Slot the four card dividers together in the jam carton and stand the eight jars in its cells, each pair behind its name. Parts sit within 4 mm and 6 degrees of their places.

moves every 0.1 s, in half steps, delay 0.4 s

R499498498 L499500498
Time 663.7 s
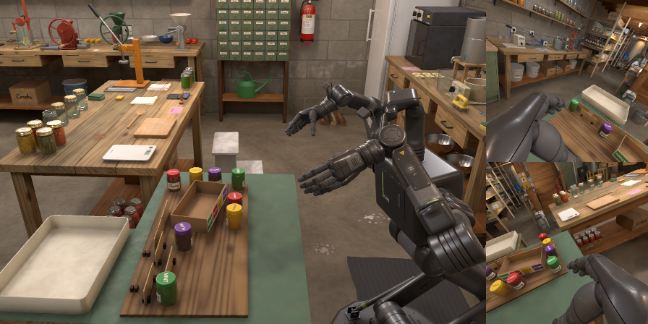C527 R557657633460564434422514561096t515488623i521606624m504606625r487607622l472604602e659657685 L544633495434559546560505580096t515512623i521394624m504394625r487393622l472396602e614648430

hold
Ri501500500r500489501l500498501
Ri502500500m501500500r500458494l502476507
Rm502500500r502437467l506446496
Rm502500500r503449447l507439468
Ri501500500r502476456l505461455
Rr501496479l501489465
Rl500501483
Rr500500498
R502492499r500501496l501500497e506492498 L502492499e492502502
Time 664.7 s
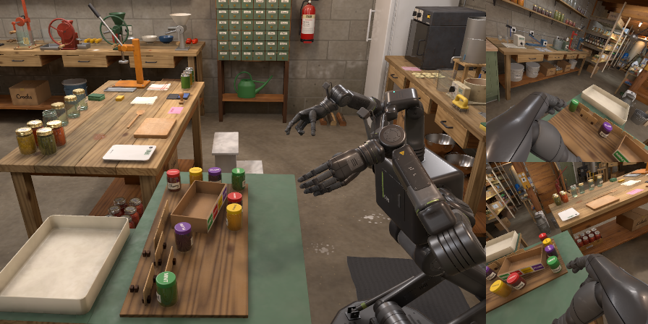C527 R557657633460564434422514561096t515488623i523606624m506606625r489543591l477550598e659657685 L544633495434559546560505580096t515512623i521394624m504394625r487393622l472396602e614648430

R504478501e513472496 L504476501e481500508
R504462501501500502500r500500498e516452497 L506458500501500502500e475494514
R504448499r500500499e511440501 L506446498e474488518
R502448499e506440505 L502450499e480482517
R499454498e502444506 L500456500e486478515
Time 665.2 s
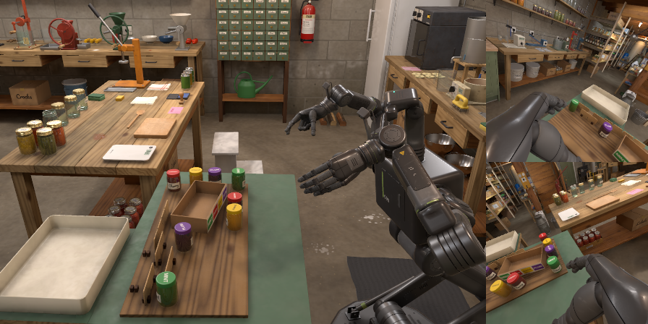C527 R557657633460564434422514561096t515488623i524605624m506606625r490540569l479539560e659656685 L544633495434559546560505580096t515512623i521394624m504394625r487393622l472396602e613648430

R497460499e504448505 L497462499e490478514
R497462499e504450505 L497464497e493480513
R497462499e502450506 L497464497e492480513
R497460497e501448504 L495462497e488480516
R497464497e501450504 L496466499e484486517
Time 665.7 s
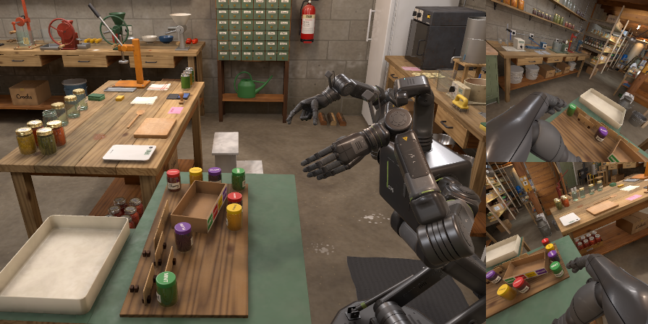C527 R558645633459563434422513561096t515488623i524605624m506606625r490540566l479539560e661642685 L545620496433558547560505579096t515512623i521394624m504394625r487393622l472396602e608644434

R497474497499500498500e501452504 L495476497499500498500e484494517
R495488497e503464501 L495490497e484506517
L495500497e487510512
hold
hold
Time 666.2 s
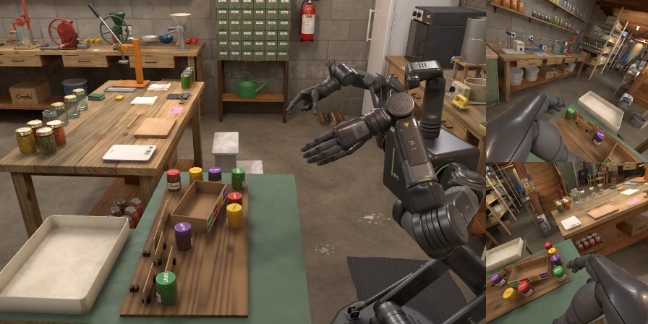C527 R558635633459563434422513561096t515488623i524605624m506606625r490540566l479539560e662629687 L544611495433558547560505580096t515512623i521394624m504394625r487393622l472396602e605639438

hold
hold
B503503501
B508510503
B516520506
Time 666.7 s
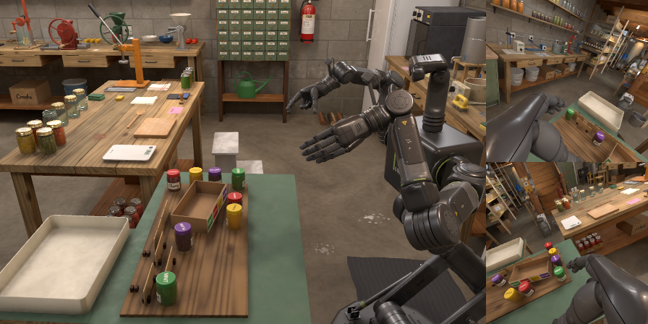C527 R557634633460564434422514561096t515488623i524605624m506606625r490540566l479539560e662624687 L544610495434559546560505580096t515512623i521394624m504394625r487393622l472396602e602640441

B522529509
B529537512
B534543514
B537547516
B540551517
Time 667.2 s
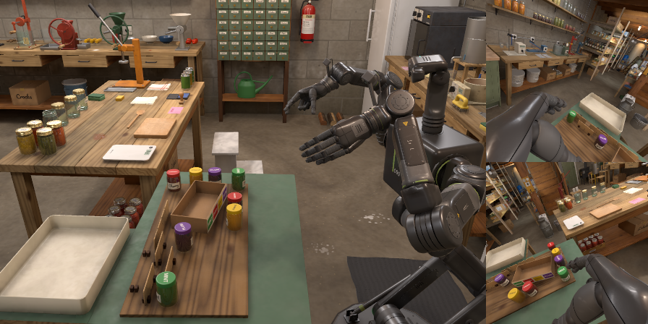C527 R554634627460563433421514560096t515488623i524605624m506606625r490540566l479539560e658624682 L542609489433559545559506580096t515512623i521394624m504394625r487393622l472396602e601640435

B541552517
B542553517
B541552517
B539550516
B535545515
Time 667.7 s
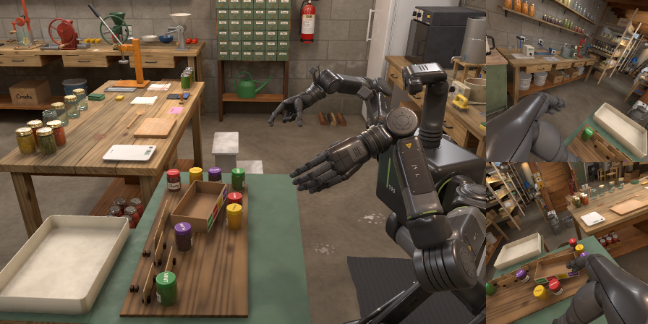C527 R535634593464563431418514556096t515488623i524605624m506606625r490540566l479539560e638624657 L531609454431559542555505583096t515512623i521394624m504394625r487393622l472396602e594640407

B531539513
B526532511
B519524508
B512516505
hold
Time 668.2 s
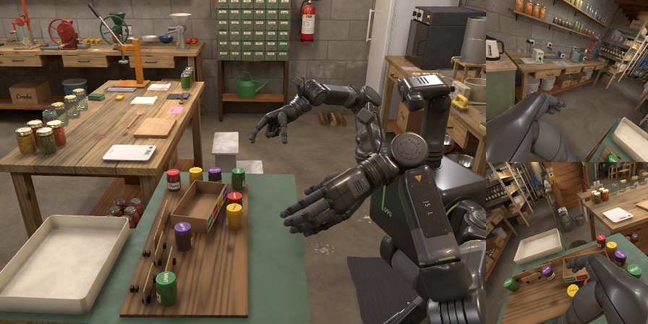C527 R517633555468564430415514551096t515488623i524605624m506606625r490540566l479539560e616624625 L521610417428559538550505587096t515512623i521394624m504394625r487393622l472396602e587640374

hold
hold
hold
hold
hold
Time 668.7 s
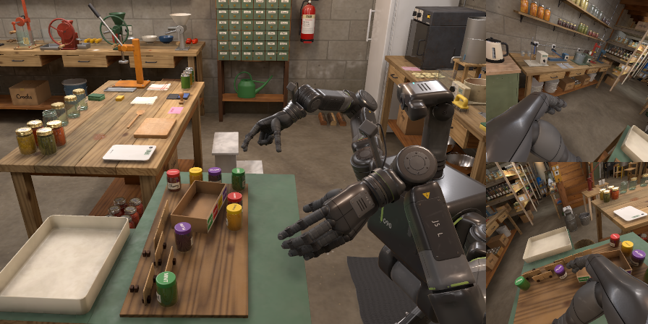C527 R512633542470564429414514549096t515488623i524605624m506606625r490540566l479539560e608624611 L519610403428559536548505588096t515512623i521394624m504394625r487393622l472396602e585640359

hold
hold
hold
E499501
E491517
